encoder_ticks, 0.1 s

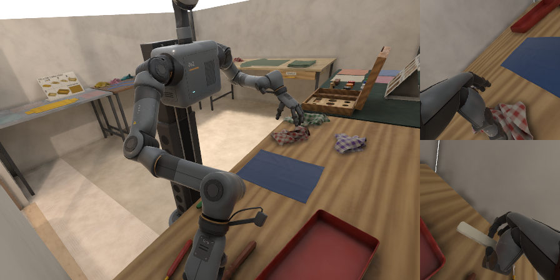R joints 19 44 -13 77 9 -88 89, 564 -556 883, 1 0 -100, 13 -99 0, 8, tips 17 28 107, 25 62 109, 6 44 64, -13 42 57. L joints -22 54 -8 140 31 -62 26, 418 271 923, 0 -1 -100, -97 24 0, 96, tips 17 13 122, 29 -106 123, 6 -107 125, -18 -107 121. Torso joints 706. Base. Camera 749 -716 1379, -58 66 -47, 78 61 -11
2259,2553,1905,2924,2156,1047,3057,8,17,28,107,25,62,109,6,44,64,-13,42,57,1793,2666,1955,3646,2396,1343,2345,96,17,13,122,29,-106,123,6,-107,125,-18,-107,121,706,0,0,2048

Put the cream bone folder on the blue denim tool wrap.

2213,2552,1913,3016,2149,1027,3044,0,18,33,106,25,56,106,6,44,64,-13,41,57,1792,2666,1956,3647,2396,1344,2345,96,17,13,122,29,-106,123,6,-107,125,-18,-107,121,706,0,0,2048
